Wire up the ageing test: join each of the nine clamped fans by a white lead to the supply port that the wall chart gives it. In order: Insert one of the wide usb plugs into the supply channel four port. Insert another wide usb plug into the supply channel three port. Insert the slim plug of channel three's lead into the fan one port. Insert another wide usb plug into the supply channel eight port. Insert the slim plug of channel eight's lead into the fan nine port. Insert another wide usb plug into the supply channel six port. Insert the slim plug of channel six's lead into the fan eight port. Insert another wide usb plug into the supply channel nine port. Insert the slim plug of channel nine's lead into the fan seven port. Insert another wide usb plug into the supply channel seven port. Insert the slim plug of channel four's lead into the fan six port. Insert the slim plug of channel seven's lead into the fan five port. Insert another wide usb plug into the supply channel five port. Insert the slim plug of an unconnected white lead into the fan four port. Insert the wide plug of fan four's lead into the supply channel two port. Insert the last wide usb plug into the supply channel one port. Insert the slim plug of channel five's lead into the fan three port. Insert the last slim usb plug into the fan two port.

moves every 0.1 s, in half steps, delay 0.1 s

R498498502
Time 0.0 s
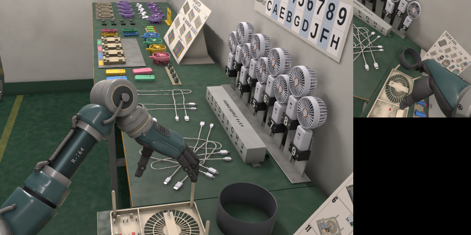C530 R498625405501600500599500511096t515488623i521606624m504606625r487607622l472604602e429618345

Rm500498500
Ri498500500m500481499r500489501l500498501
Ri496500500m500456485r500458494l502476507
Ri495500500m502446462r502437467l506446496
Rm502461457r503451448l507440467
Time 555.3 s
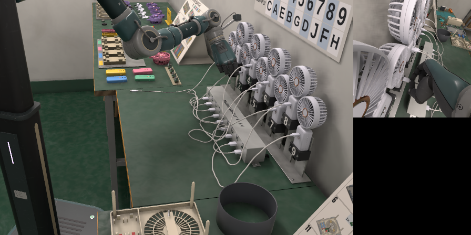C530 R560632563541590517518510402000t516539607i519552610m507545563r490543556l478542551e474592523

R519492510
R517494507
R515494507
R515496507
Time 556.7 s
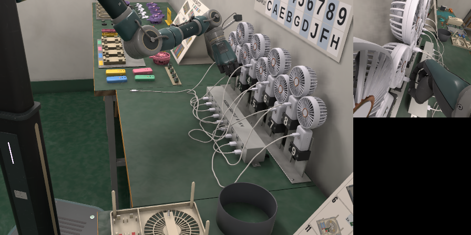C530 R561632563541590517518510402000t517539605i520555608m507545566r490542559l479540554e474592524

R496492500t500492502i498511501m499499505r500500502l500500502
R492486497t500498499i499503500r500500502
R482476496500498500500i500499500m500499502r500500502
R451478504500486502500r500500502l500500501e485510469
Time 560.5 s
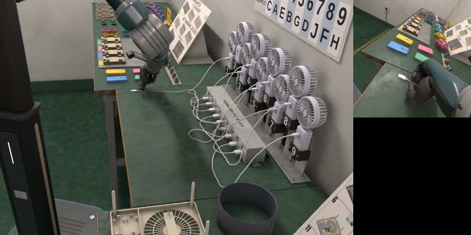C530 R467663586476597497485500599006t517532607i518562608m506544575r490540566l479539559e483577492

R488502499
R488502501500502500500
R488502501
R488502499
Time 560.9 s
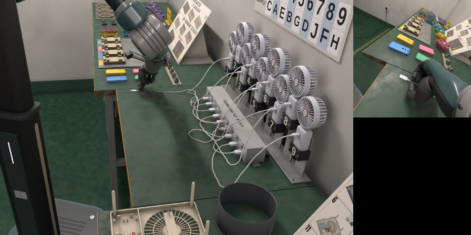C530 R466663586476597497486500599006t517532607i518562608m506544575r490540566l479539559e482578492

R488502499
R490504501
R496506504
R500508504
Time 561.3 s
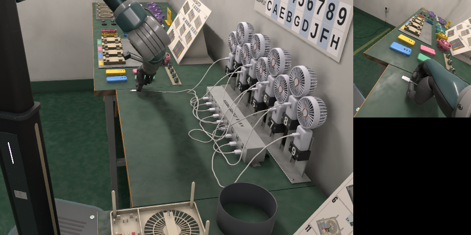C530 R464664586476597497486500599006t517532607i518562608m506544575r490540566l479539559e481579492

R500508504
R500506504
R500506504
R500506504
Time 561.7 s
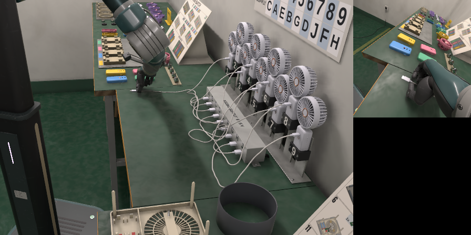C530 R464666587476597497486500599006t517532607i518562608m506544575r490540566l479539559e481580493

R500508504
R498508504
R498506504
R500504502500500500500
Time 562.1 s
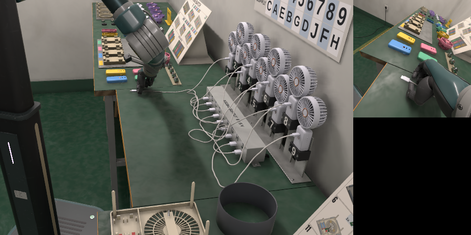C530 R465668588476597497486500599006t517532607i518562608m506544575r490540566l479539559e480581495

R500506502
R498498498
hold
R498500500
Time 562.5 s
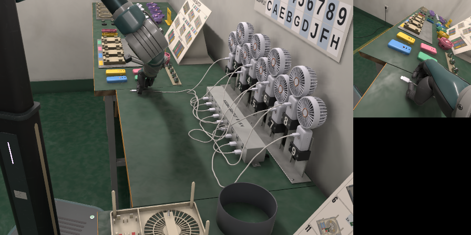C530 R465668588476597497486500599006t518532606i518562608m506544575r490540566l479539559e480581495

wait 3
R498502500t500499500
hold
hold
R498502498
hold
hold
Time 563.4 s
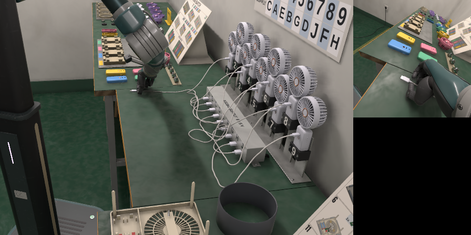C530 R465668588476597497486500599006t517532606i518561607m506544575r490540566l479539559e480581495

R496500496t500500501i499501501
R495498494
hold
hold
R496504498
